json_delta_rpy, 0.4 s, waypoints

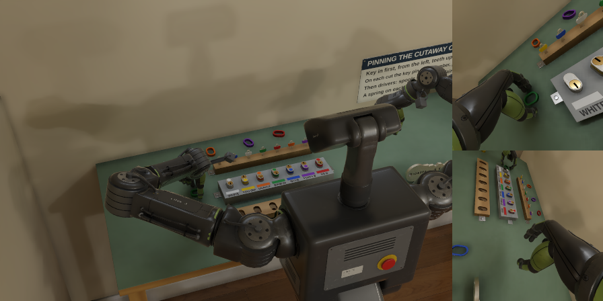R 447 -344 955, 0 0 -100, 58 81 0, 50, tips 15 14 124, 24 79 125, 6 79 125, -10 40 66, -22 39 59. L 516 245 822, -1 -1 -100, -100 -1 1, 44, tips 15 -17 124, 24 -77 126, 6 -76 126, -10 -40 66, -22 -39 59. Base. Camera -745 488 1998, 75 -20 -63, -29 -96 -4

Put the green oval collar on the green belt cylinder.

{"right": {"position": {"x": -0.1, "y": 0.1, "z": 0.0}, "grip": 0.53, "thumb": {"thumb_x": 0.2, "thumb_y": -0.2, "thumb_z": 0.4}, "index": {"index_x": 0.0, "index_y": 0.1, "index_z": 0.0}, "ring": {"ring_x": 0.0, "ring_y": 0.1, "ring_z": -0.5}, "little": {"little_x": 0.2, "little_y": 0.0, "little_z": 0.0}}, "left": {"position": {"x": 0.5, "y": 0.6, "z": -8.6}, "rotation": {"roll": 0.0, "pitch": 0.0, "yaw": 0.4}, "thumb": {"thumb_x": 0.1, "thumb_y": 0.7, "thumb_z": 0.2}, "index": {"index_x": 0.1, "index_y": -0.4, "index_z": 0.0}, "middle": {"middle_x": 0.0, "middle_y": 0.1, "middle_z": 0.0}, "ring": {"ring_x": 0.0, "ring_y": -0.1, "ring_z": -0.2}, "little": {"little_x": 0.1, "little_y": -0.1, "little_z": -0.1}}}
